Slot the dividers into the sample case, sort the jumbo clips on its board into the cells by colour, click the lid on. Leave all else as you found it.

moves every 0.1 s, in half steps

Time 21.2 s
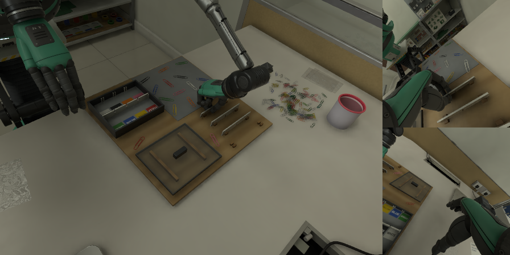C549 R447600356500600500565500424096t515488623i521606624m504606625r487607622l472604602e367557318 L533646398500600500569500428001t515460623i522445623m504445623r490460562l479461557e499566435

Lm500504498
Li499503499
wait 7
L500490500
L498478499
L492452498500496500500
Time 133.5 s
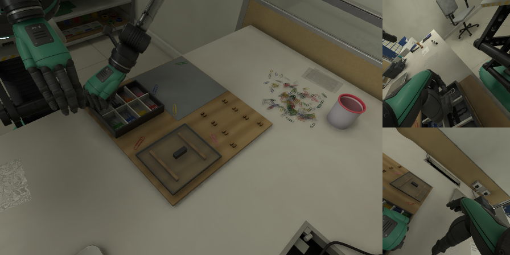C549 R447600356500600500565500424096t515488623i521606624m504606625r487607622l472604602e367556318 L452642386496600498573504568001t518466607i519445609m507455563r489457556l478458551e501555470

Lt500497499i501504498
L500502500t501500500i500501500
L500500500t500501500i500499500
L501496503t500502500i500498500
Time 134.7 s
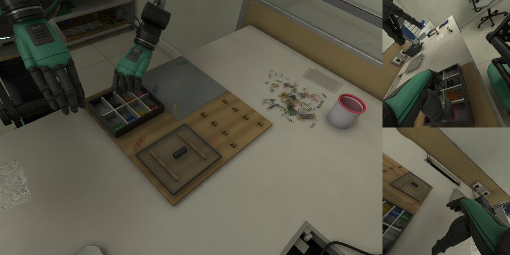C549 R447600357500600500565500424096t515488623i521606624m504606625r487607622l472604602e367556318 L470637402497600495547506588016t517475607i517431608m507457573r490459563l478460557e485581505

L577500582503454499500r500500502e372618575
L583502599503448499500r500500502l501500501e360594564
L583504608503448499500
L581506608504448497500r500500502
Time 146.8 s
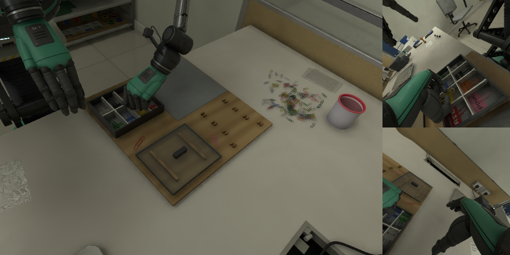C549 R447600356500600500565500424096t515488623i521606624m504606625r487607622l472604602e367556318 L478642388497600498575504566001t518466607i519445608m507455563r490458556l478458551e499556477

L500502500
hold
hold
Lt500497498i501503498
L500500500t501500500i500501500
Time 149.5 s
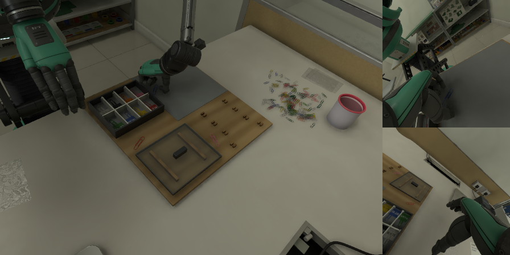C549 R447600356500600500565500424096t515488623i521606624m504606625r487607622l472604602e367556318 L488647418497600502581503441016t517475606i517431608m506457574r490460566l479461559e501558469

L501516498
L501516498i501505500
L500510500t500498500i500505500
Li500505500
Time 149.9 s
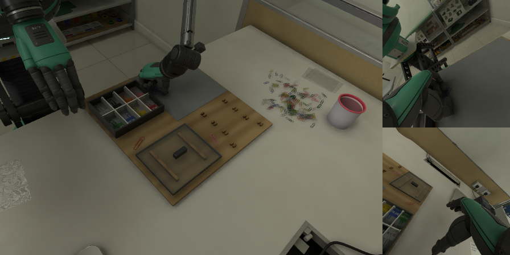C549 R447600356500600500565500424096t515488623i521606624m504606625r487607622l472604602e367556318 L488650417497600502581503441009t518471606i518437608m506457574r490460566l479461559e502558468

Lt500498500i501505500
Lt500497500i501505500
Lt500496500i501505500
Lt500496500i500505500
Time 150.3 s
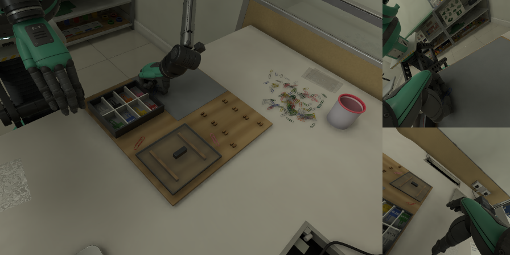C549 R447600356500600500565500424096t515488623i521606624m504606625r487607622l472604602e367556318 L488650417497600502581503441004t518468606i519442608m506457574r490460566l479461559e502558468

Li500505500
Lt500497500i500505500
Lt500500499i500501499
Lt501497498i501503498m500499498r500500498l500499499
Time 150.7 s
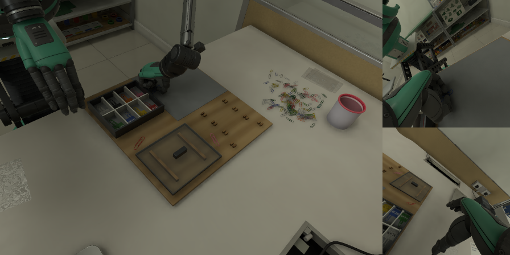C549 R447600357500600500565500424096t515488623i521606624m504606625r487607622l472604602e367556318 L488650418497600502581503441000t517466607i519445608m506457574r490460566l479461559e502558468

L499500497t501494496i501505496m500500497r500500497l501500497
L500490500t501495497i501505497m500500497
L499466497500496500500t500494497i501507497m500500497r500500497l501500497
L497434494500492500500m500500497r500500497
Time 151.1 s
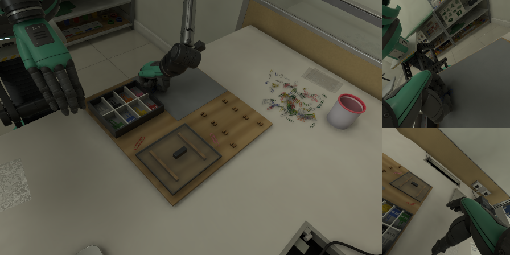C549 R447600356500600500565500424096t515488623i521606624m504606625r487607622l472604602e367556318 L488647417497600502581503442000t518466606i519444608m506457571r490460563l479461556e501558469

L491410484500482500500m500500497l500500498
L484398471499468502500m500500497r500500497l500500498
L478404457501450503500
L473418445501436503500m500500497r500499497l500499498
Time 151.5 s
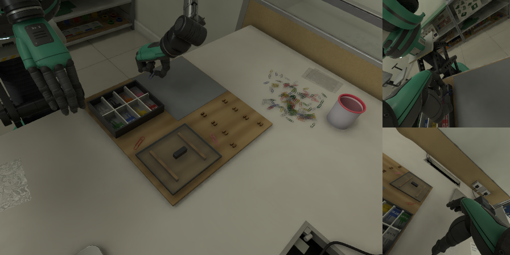C549 R447600356500600500565500424096t515488623i521606624m504606625r487607622l472604602e367556318 L485629412497600501591503460000t518466607i519445608m506456567r490460559l479461554e499554474

L468442436502428501500
L468462429500422500500m500500497l500499498
L466484428499418502500m500499498r500499498l500499499
L465504425497416501500
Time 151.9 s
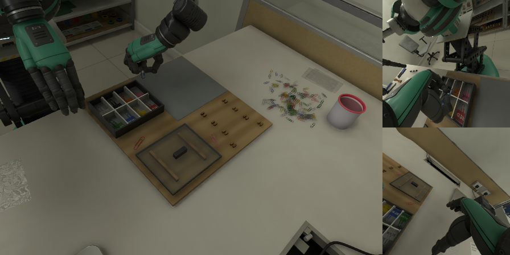C549 R447600356500600500565500424096t515488623i521606624m504606625r487607622l472604602e367556318 L479620398496600500599504511001t518466607i519445608m506456564r490459557l479460552e498552476

L465530429497420501500
L468554433497424501500m500499499r499498499l500499499
L474576446497438501500
L481588458497454501500
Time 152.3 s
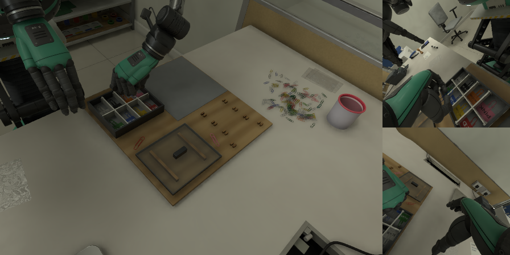C549 R447600356500600500565500424096t515488623i521606624m504606625r487607622l472604602e367556318 L473627386496600499584504554001t518466607i519445608m506455563r490458556l478459551e499551475

L490582476498472499500
L494560490
L498532499
L497514501
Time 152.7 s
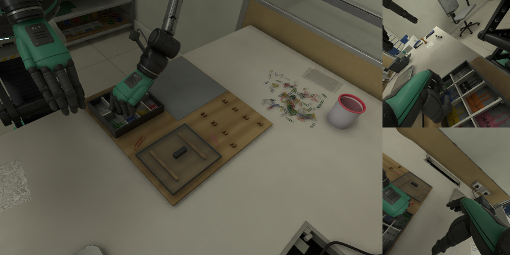C549 R447600356500600500565500424096t515488623i521606624m504606625r487607622l472604602e367556318 L471641382496600498574504568001t518466607i519445608m506455562r490457556l478458551e500553469

L500504500
Le499492497
hold
hold
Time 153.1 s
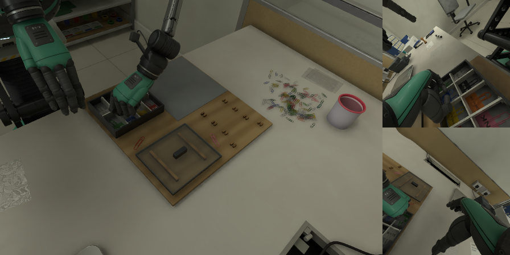C549 R447600356500600500565500424096t515488623i521606624m504606625r487607622l472604602e367556318 L471642382497600497574504568001t518466607i519445608m506455562r490457556l478458551e500553469

Lt500496498i501505497
Lt500498499i500502499
Lt500501500i500499500
L500496500t500502500i500498500
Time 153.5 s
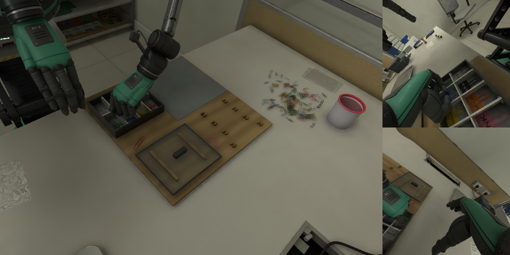C549 R447600356500600500565500424096t515488623i521606624m504606625r487607622l472604602e367556318 L471642382497600497574504567001t518466607i519445608m506455562r490457556l478458551e500553469

L503488499t500503500i500497500
L510480494t500505500i499492500m500501504r500501502l500501501
L532478478i499492500m500501506r500502506l501502506
L554482463t500502500r500501504l500501504
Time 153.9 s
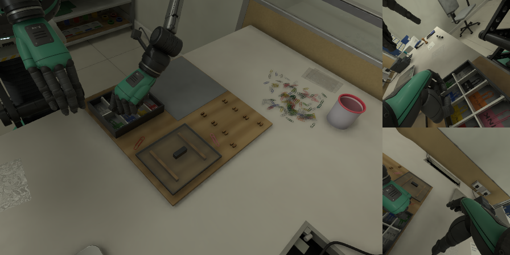C549 R447600357500600500565500424096t515488623i521606624m504606625r487607622l472604602e367556318 L473639380497600497574504567009t518471606i518437608m506456566r490458558l478459552e500552469

L572498450m500500506r501503504l500501503
L576514447t500499500m500500505r500502504l501502503
L566532456m500501505
L549542467r500500502
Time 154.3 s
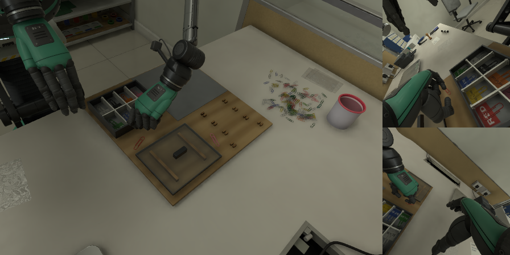C549 R447600356500600500565500424096t515488623i521606624m504606625r487607622l472604602e367556318 L486640371497600498574504567011t518471607i518435608m506456572r490461563l478461557e502556459

L527542483m500500502r500500502l500500501
L511530492r500499502l500499501
L503514499
L500506500l500499501
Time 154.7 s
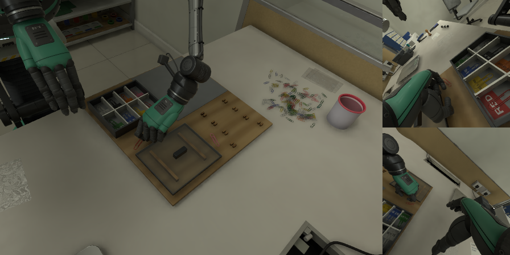C549 R447600356500600500565500424096t515488623i521606624m504606625r487607622l472604602e367556318 L491648368497600498574504567010t518471606i518435608m506456574r490460566l479461559e502560455

L500500500500500500500
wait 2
L499500502
hold
L500506500i500502499
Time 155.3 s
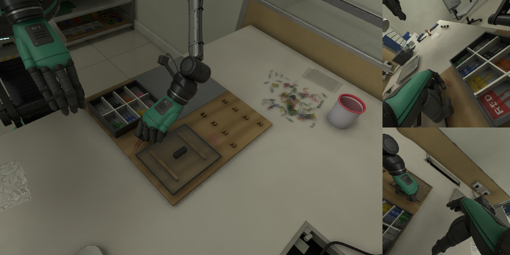C549 R447600356500600500565500424096t515488623i521606624m504606625r487607622l472604602e367556318 L491648368497600498574504567010t518471606i518435608m506456574r490460566l478461559e502560455

L500514500t500497499i500504498m500500499r500500499l501500499
L500518500t500498500i500503500m500501500r500500501l501500500
L500512500i500501500m500501500r500500501
L497504501500502500500t500497499i500503499m500500499r500500499l500500499
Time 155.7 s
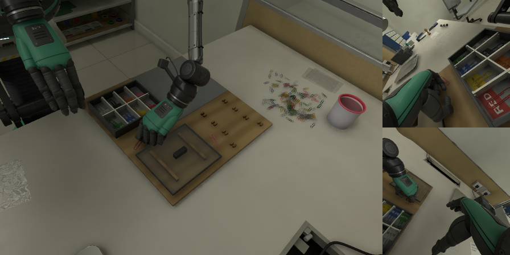C549 R447600356500600500565500424096t515488623i521606624m504606625r487607622l472604602e367556318 L491650368496600498574504567006t518469606i518438608m506457574r490460566l479461559e503562454

L488502505t500501500i500501500m500499500r500500499l500500501
L480502508t500499499i500503499m500499500l500500499
L474500511t501497499i501505499m500500497r500500497l500499498
L473500513t501495499i501505498l501500497
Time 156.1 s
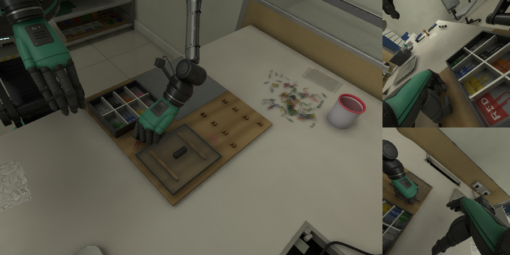C549 R447600356500600500565500424096t515488623i521606624m504606625r487607622l472604602e367556318 L488651369497600498574504567003t517467605i518441607m506457573r490460565l479461558e503561455

L479500509m500500497r500500497l501500497
L488494505t500502502i499495502m500500502r500500502l500500502
L497484501t499504502m500500502r500500502l500500502e497484501
L500484500m500500502e497484501
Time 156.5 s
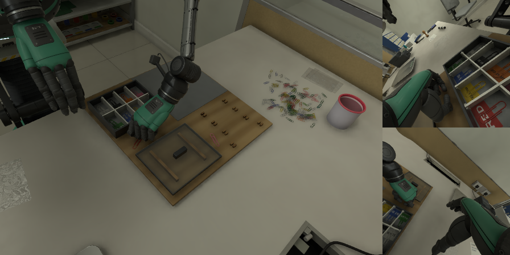C549 R447600356500600500565500424096t515488623i521606624m504606625r487607622l472604602e367556318 L485650370496600498574504567003t518466606i518440607m506457572r490460564l479461558e502560456

Lm500500502r500500502l500500502e498490499
hold
hold
R500500500 L496486498500506500500t500504500i499497500
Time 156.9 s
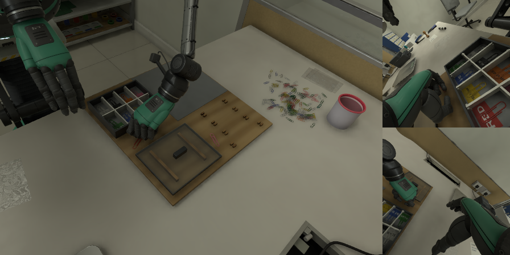C549 R447600356500600500565500424096t515488623i521606624m504606625r487607622l472604602e367556318 L485649370496600498574504567005t517468606i518438608m506457574r490460566l479461560e502558456

L492474494500514500500t500508501i499493500
L485468481500532500500
L477476472500548500500t500504500
L475494466500556500500
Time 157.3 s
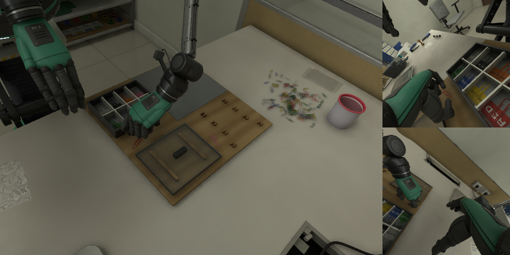C549 R447600357500600500565500424096t515488623i521606624m504606625r487607622l472604602e367556318 L483644368496600498583504555016t517475607i517432608m506457574r490460566l479461560e502558451

L476512469500552500500
L483522480500534500500
L491522491500516500500
L498514499500506500500
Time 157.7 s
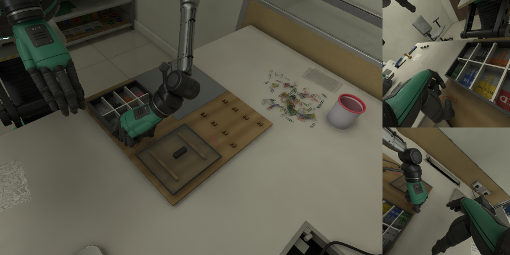C549 R447600356500600500565500424096t515488623i521606624m504606625r487607622l472604602e367556318 L479646363496600499596504528016t517475607i517431608m506457574r490460566l479461560e500562440

hold
hold
hold
L505492503500508500500
L513486505500516500500
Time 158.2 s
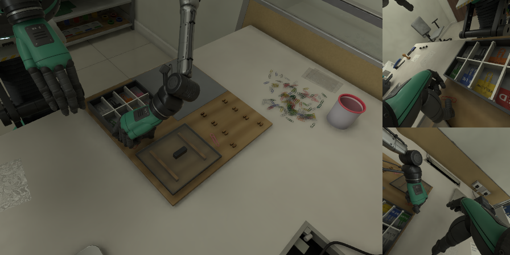C549 R447600356500600500565500424096t515488623i521606624m504606625r487607622l472604602e367556318 L479648363496600499597504526016t517475607i517431608m506457574r490460566l479461560e500562439

L514494503501518498500
L510508503501514498500
L505512503500508500500
L504506502500504500500
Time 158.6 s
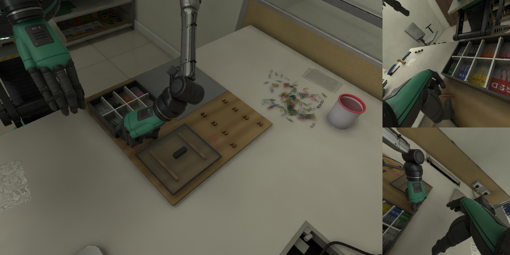C549 R447600356500600500565500424096t515488623i521606624m504606625r487607622l472604602e367556318 L482648364496600500599504515016t517475607i517431608m506457574r490460566l479461560e500563437

hold
hold
L498508499t500497500i500503500
L499516497t500495500i501505500
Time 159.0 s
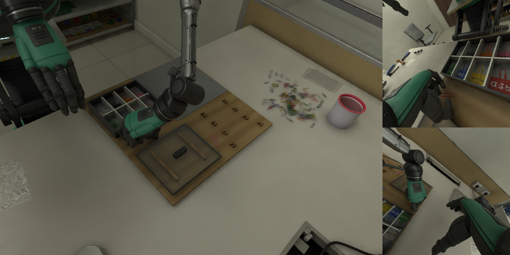C549 R447600356500600500565500424096t515488623i521606624m504606625r487607622l472604602e367556318 L482648364496600500599504514015t517475607i517431608m506457574r490460566l479461560e500564436

L501516498i501505500
L500510500i501505500e498498492
Li500505500
Lt500499500i500505500
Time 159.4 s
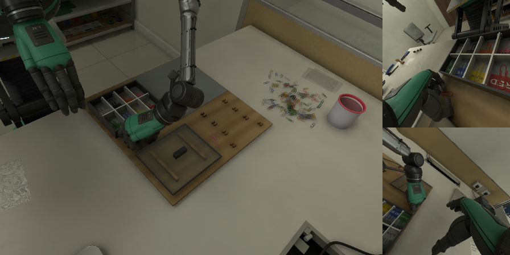C549 R447600356500600500565500424096t515488623i521606624m504606625r487607622l472604602e367556318 L482650363496600500599504514008t517471607i518438608m506457574r490460566l479461560e499564435

Lt500497500i500505500
Lt500496500i501505500
Lt500496500i501505500
Lt500496500i501505500
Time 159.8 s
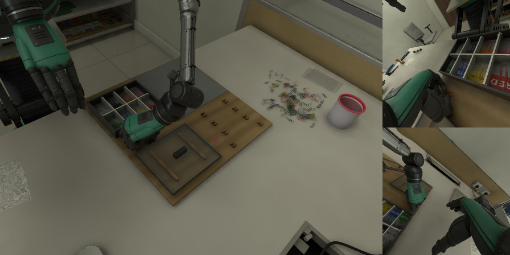C549 R447600356500600500565500424096t515488623i521606624m504606625r487607622l472604602e367556318 L482650363496600500599504514003t517468607i519443608m506457574r490460566l479461560e499564435

Lt500496500i500505500
Lt500496500i500505500
Lt500500499i500501499
L502500501t501498498i501503498m500500499r500500499l500500499
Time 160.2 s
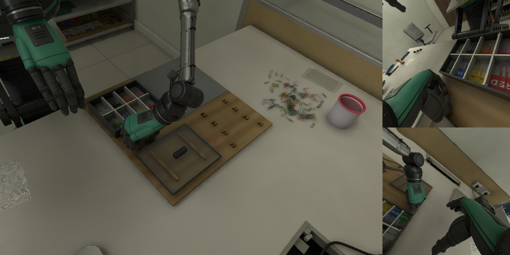C549 R447600356500600500565500424096t515488623i521606624m504606625r487607622l472604602e367556318 L482650363496600500599504514000t517466607i519446609m506457574r490460566l479461560e499564435

L502492501t501495496i501505496m500500497r500500497l500500497
L501464503500498500500t501494497i501506497l501500497
L500430509500494500500t500493497i501507497m500500497r500500497
L500402525500484500500m500500497r500500497l501499498
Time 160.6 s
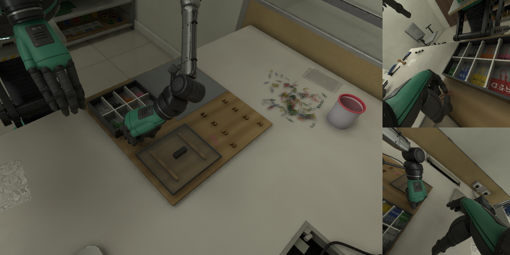C549 R447600356500600500565500424096t515488623i521606624m504606625r487607622l472604602e367556318 L482644364496600500599504516000t518466607i519446608m507457571r490460563l479461557e500560438

L502392547500472500500m500500497r500500497l501500498
L505404571500458500500t501492495i501505497m500500497r500500497l500500498
L509430591500444500500m500500497r500500497l500500498
L508472604499438502500
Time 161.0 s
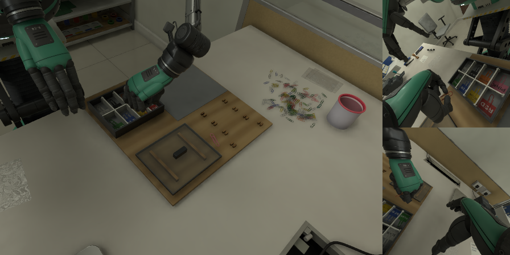C549 R447600356500600500565500424096t515488623i521606624m504606625r487607622l472604602e367556318 L483625377497600499591503542000t518466608i519448607m507457567r490460560l479460554e501551462

L508516604499436502500m500500497r500499497l500499498
L503554588501446503500
L501580562502460501500
L502580535502478501500t500492495i500503500m500499498r499499499l500499498
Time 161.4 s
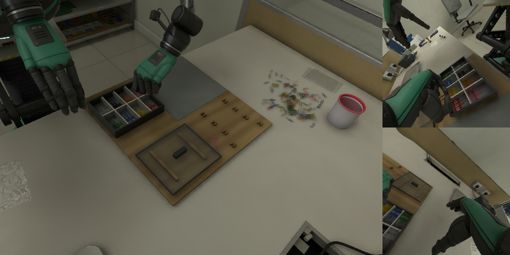C549 R447600357500600500565500424096t515488623i521606624m504606625r487607622l472604602e367556318 L484633394497600497569505572000t518466607i519448606m507457564r490459557l479459552e496562489

L500560516503490499500
L502532505501498498500
L499512502m500499500r500498499
hold
